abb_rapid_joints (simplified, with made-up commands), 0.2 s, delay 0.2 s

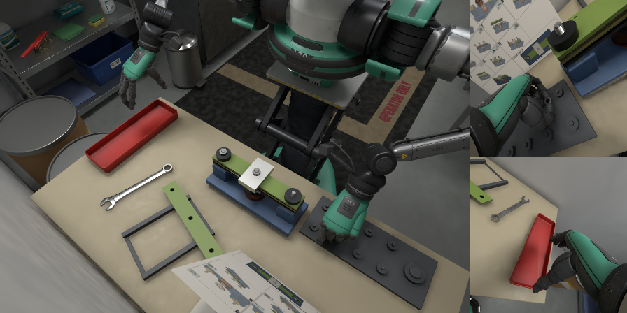R joints 87 102 -80 139 -118 64 -125, 404 -341 956, 0 2 -100, 98 -19 -1, 96, tips 15 -12 123, 21 106 124, 4 106 125, -13 107 122, -28 104 102. L joints 113 86 -127 134 41 -54 66, 424 274 853, 0 0 -100, -100 0 0, 4, tips 18 -33 106, 18 -59 107, 7 -45 63, -10 -43 56, -22 -42 51. Torso joints 233. Base. Camera 772 282 1542, -46 -38 -80, -60 80 -3
T_ROB_R: MoveAbsJ [87.5,101.9,-80.1,138.8,-117.7,64.3,-124.6], v10, fine, tool0;
T_ROB_R: g_MoveTo 96.0;
T_ROB_R: Set_thumb [15.0,-12.0,123.1];
T_ROB_R: Set_index [21.1,105.6,124.2];
T_ROB_R: Set_middle [4.0,106.3,125.3];
T_ROB_R: Set_ring [-12.5,106.7,121.6];
T_ROB_R: Set_little [-28.1,104.4,102.2];
T_ROB_L: MoveAbsJ [113.4,86.1,-126.7,134.4,40.9,-54.0,65.7], v10, fine, tool0;
T_ROB_L: g_MoveTo 3.9;
T_ROB_L: Set_thumb [17.8,-33.2,106.0];
T_ROB_L: Set_index [18.3,-59.3,107.3];
T_ROB_L: Set_middle [6.7,-44.8,62.7];
T_ROB_L: Set_ring [-9.9,-43.1,55.7];
T_ROB_L: Set_little [-21.7,-41.5,51.3];
Set_torso [232.7];
Set_base [0.0,0.0,0.0];

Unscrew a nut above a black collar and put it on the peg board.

T_ROB_R: Set_thumb [14.9,-12.0,123.1];
T_ROB_L: MoveAbsJ [113.1,86.0,-126.8,134.3,40.4,-53.7,66.1], v10, fine, tool0;
T_ROB_L: g_MoveTo 0.0;
T_ROB_L: Set_thumb [19.4,-45.3,99.2];
T_ROB_L: Set_index [20.9,-47.1,100.3];
T_ROB_L: Set_middle [6.7,-44.3,63.3];
T_ROB_L: Set_ring [-10.0,-43.4,55.5];
T_ROB_L: Set_little [-21.0,-40.7,52.0];
Set_base [0.1,0.0,0.0];
